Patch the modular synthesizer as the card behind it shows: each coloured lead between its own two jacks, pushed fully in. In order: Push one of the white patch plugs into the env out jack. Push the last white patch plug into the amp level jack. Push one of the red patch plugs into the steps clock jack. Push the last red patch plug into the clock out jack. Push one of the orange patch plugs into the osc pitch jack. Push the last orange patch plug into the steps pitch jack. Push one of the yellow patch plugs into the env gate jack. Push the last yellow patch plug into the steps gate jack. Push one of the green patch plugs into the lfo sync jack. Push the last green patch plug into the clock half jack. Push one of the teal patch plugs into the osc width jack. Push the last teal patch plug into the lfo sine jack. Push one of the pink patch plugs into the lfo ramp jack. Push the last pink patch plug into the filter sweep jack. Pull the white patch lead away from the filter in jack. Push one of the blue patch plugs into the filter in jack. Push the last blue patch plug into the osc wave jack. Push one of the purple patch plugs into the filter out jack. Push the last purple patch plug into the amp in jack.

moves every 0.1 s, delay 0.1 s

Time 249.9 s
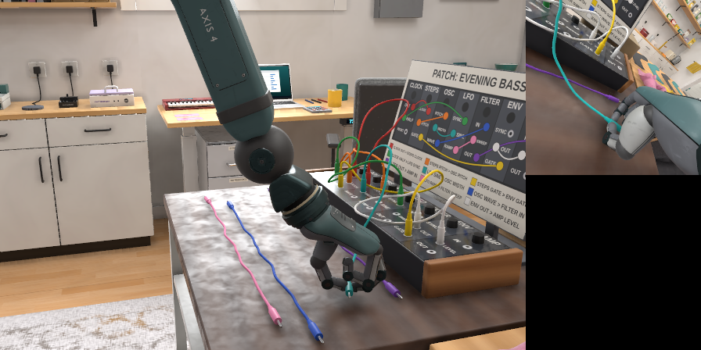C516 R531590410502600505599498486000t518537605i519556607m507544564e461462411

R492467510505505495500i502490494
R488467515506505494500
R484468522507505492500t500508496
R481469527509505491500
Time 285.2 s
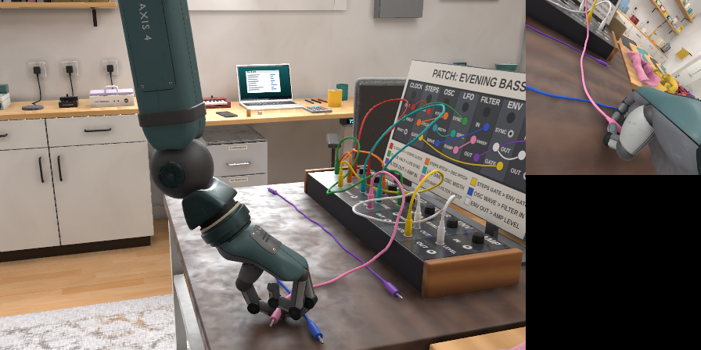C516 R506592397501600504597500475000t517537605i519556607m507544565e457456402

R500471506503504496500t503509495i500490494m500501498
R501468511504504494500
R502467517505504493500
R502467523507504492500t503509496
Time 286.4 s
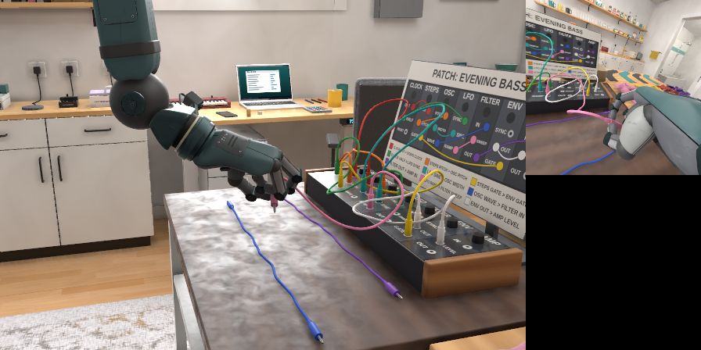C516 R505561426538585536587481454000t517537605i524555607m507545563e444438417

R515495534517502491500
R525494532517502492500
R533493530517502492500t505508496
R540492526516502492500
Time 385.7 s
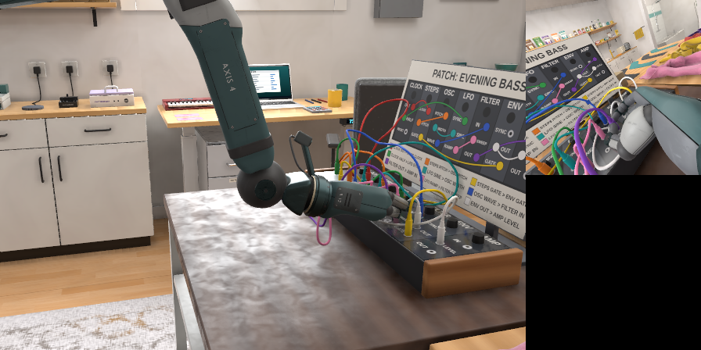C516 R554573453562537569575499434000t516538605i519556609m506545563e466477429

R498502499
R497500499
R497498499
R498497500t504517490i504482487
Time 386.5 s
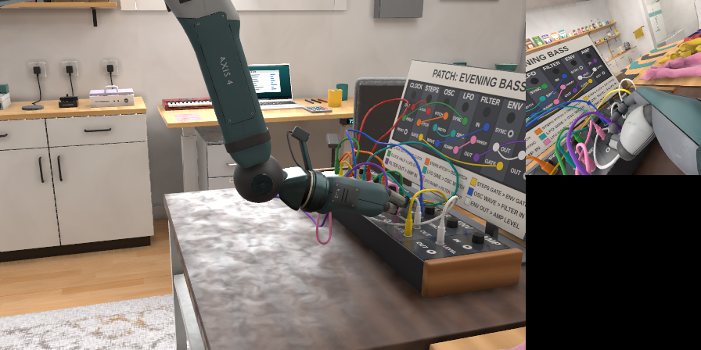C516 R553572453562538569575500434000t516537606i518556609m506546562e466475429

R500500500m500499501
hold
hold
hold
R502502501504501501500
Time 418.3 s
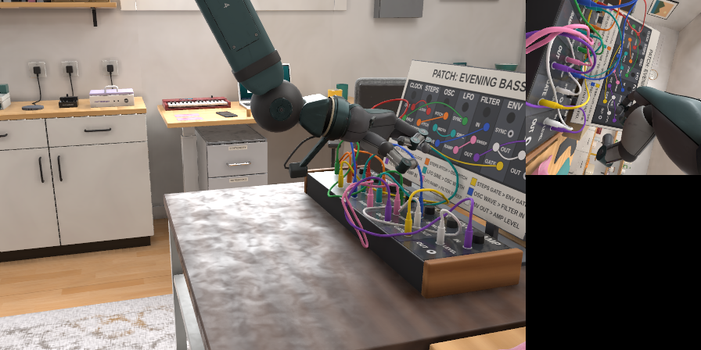C516 R561549434578544456556482581027t516518606i516576607m507543575e457455426

hold
R493500500504501502500
R485498500508502504500
R477495500511503506500
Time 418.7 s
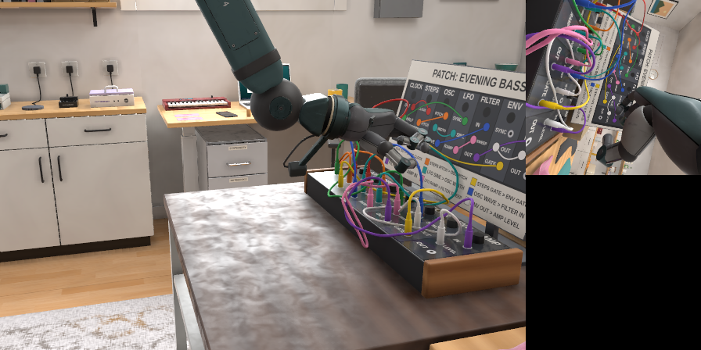C516 R560549434577546456557481580027t516518606i516576607m507543575e456455426

R472494500514504507500
R470494500516505508500
R470495500516506509500
R471496500515506509500
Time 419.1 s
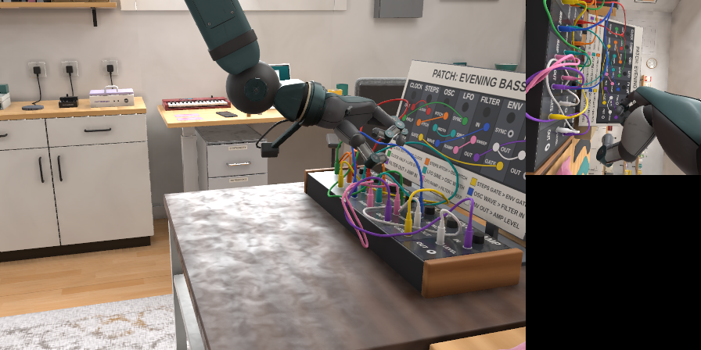C516 R549547435570560462563472572027t516518606i516576607m507543575e450446425

R471496499515507509500
R472497499515507509500
R472498499515508509500
R473499500515508508500
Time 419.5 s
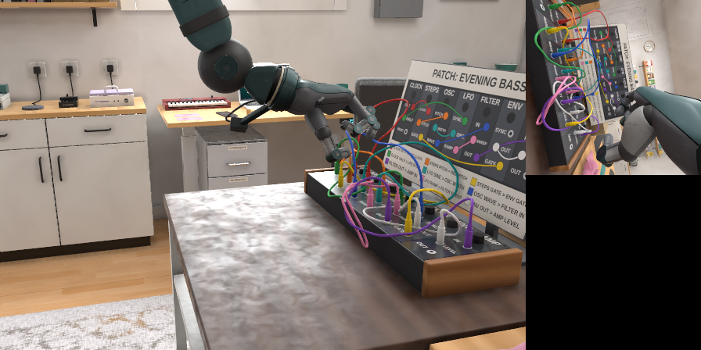C516 R536545435558576471574466559027t516518606i516576607m507543575e443438424

R474500500515508508500
R475501499514508509500
R475501499514509509500
R475502499514509508500
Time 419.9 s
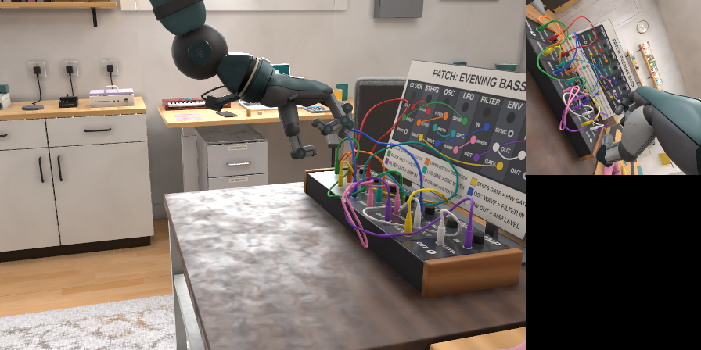C516 R525545435545587483584465542027t516518606i516576607m507543575e436432423

R475502499514509508500
R476502499513510508500
R476503500513510508500
R476504500513510508500
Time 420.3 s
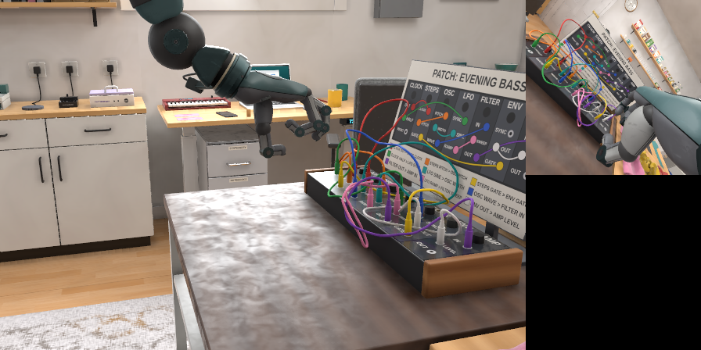C516 R514545435533594496592469523027t516518606i516576607m507543575e430428422

R476503500513511508500
R479503499511510508500
R482502499509508506500
R487502500506506504500
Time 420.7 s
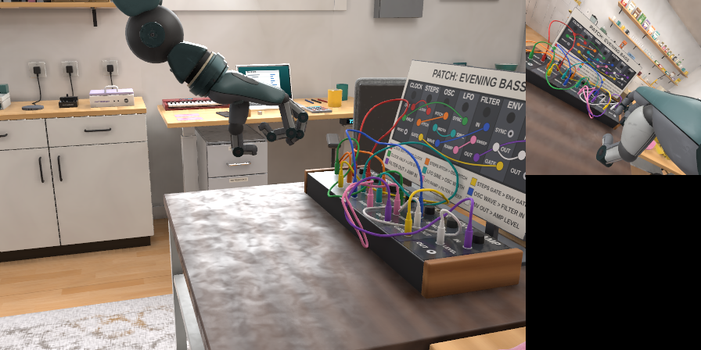C516 R504546436523597509597477504027t516518606i516576607m507543575e425425421

R491502500504504503500
R495502500503503502500
R498502500
hold
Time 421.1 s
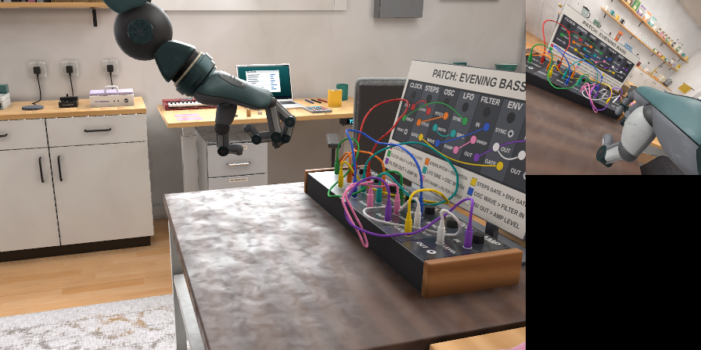C516 R499547436519597515598482496027t516518606i516576607m507543575e423424421

R500501500
hold
hold
hold
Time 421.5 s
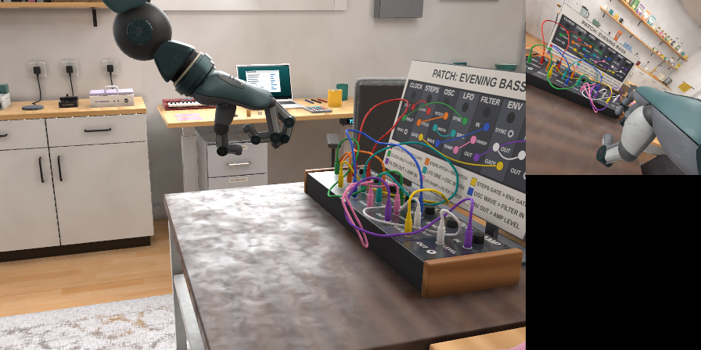C516 R499547436519597515598482495027t516518606i516576607m507543575e423424421

hold
hold
hold
hold
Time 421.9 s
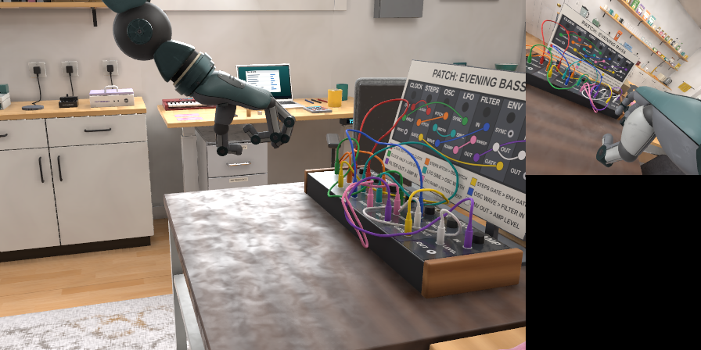C516 R499547436519597515598482495027t516518606i516576607m507543575e423424421

done
